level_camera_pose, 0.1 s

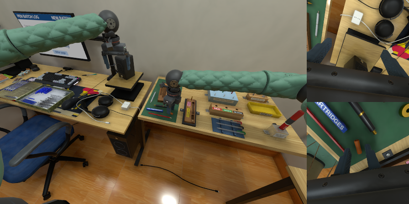R 102 494 479, 0 100 0, 61 0 79, 31. L -197 290 617, 0 100 0, -99 0 13, 110. Camera 526, 0 67 74, 100 0 0
R525623370500600500561500579031 L451573404500600500401500513110

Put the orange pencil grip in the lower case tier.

R526627370500600500561500579031 L451572404500600500401500513110
